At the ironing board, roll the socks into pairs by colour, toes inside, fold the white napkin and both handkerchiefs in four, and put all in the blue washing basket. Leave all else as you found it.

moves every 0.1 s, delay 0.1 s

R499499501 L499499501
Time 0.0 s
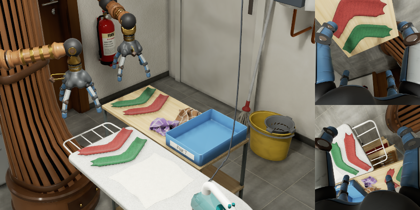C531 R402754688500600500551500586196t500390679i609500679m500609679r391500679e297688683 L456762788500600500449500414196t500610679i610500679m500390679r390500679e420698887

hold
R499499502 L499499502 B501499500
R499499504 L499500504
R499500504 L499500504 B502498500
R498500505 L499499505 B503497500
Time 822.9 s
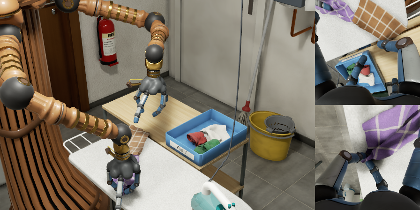C531 R457800589500600500599500487002t500481679i646500657m500503672r354500657e376668564 L485762678493599488413500549045t500550679i639500661m500485679r360500660e489695791

hold
hold
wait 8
R500496502
R500493503
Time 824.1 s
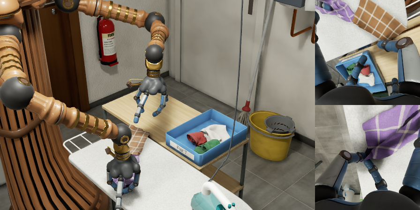C531 R457800589500600500599500487000t500481679i646500657m500499671r354500657e376667563 L485762678493599488413500549045t500550679i639500661m500485679r360500660e489695791

hold
hold
hold
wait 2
R500498502
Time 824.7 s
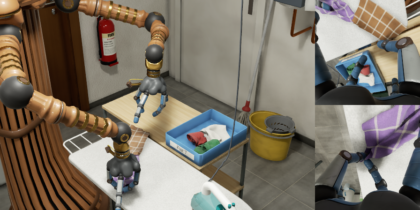C531 R457799589500600500599500487000t500481679i646500657m500499671r354500657e376667563 L485762678493599488413500549045t500550679i639500661m500485679r360500660e489695791

hold
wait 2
Rt500511498
hold
Rt500513496
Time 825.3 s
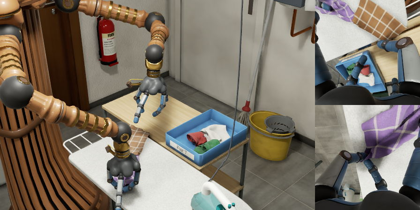C531 R457799590500600500599500487000t500483680i646500657m500501672r354500657e376667563 L485762678493599488413500549045t500550679i639500661m500485679r360500660e489695791

Rt500515493
hold
hold
hold
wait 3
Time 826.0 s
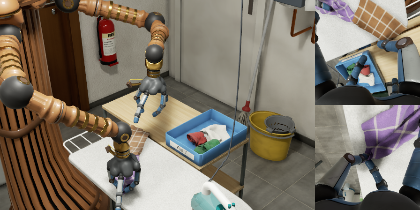C531 R457799589500600500599500487000t500488680i646500657m500506674r354500657e376667563 L485762678493599488413500549045t500550679i639500661m500485679r360500660e489695791

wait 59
R499496501 L500499503499500500500
R499491502 L501499505497500501500
R500483503500501500500 L502500509495501503500
R500477505e501487500 L502500513494501504500e494508522
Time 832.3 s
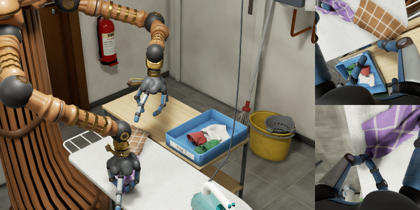C531 R457795590500600500599499486000t500488680i646500657m500506674r354500657e375664563 L485762680491598484413500550045t500550679i639500661m500485679r360500660e487697796

R500472507e501483500 L503499516492501505500e491510527
R500470508500501500500e500482500 L503499517490502505500
R500469509e502484501 L503500517490502505500
R500470510500501501500e501483501 L503500516490501506500
